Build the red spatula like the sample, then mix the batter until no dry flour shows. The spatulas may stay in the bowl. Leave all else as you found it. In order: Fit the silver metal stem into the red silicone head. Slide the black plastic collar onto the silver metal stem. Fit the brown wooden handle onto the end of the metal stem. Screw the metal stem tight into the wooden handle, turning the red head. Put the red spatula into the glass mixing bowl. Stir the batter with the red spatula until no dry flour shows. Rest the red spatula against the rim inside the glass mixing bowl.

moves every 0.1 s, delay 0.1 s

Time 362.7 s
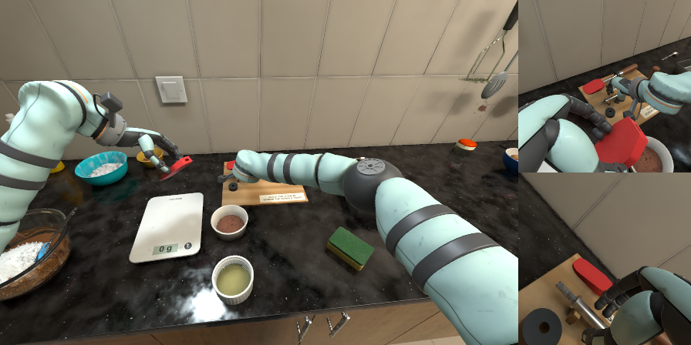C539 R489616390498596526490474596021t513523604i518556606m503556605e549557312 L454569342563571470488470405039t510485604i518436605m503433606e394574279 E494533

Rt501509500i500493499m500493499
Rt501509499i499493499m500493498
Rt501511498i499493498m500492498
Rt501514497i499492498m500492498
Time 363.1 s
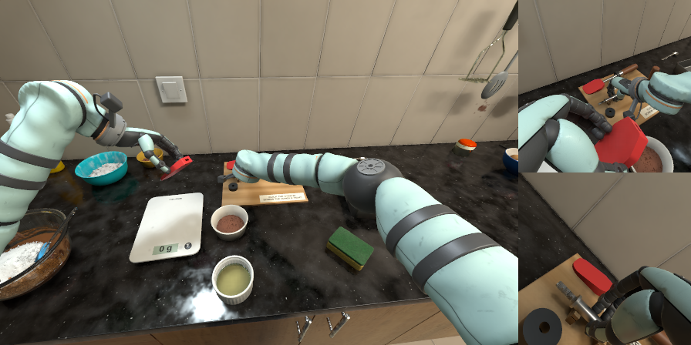C539 R489616390498596526490474596008t513529605i518550605m503549605e549557312 L454569342563571470488471405039t510485604i518436605m503433606e394574279 E494533

Rt501516495m500492497
Rm501492496
Rt500517495m501492496
Rt500518494
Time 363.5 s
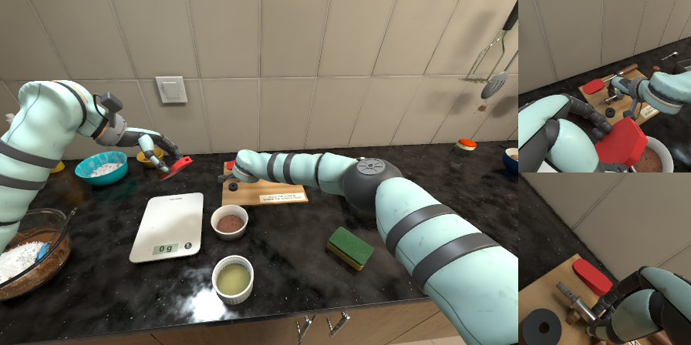C539 R489616391498596526490474596007t513529606i518549606m503548605e549557312 L454569342563571470488471405039t510485604i518436605m503433606e394574280 E494533

hold
hold
R502498498
R502495498
R501487497499500501500
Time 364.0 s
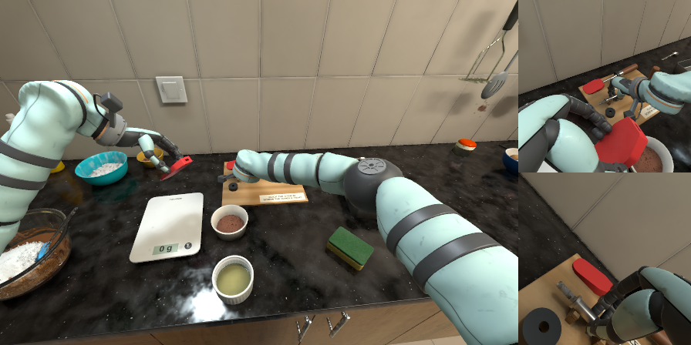C539 R489616390498597526490474596006t512530606i518549606m504548605e549557312 L454569342563571469488470405039t510485604i518436605m503433606e394574279 E494533

R501478496499500502500 L501498499
R502463496497499505500 L502501502501500501500
R503451497495497508500 L504506507502499503500
R504446497494496510500 L506512516505497507500
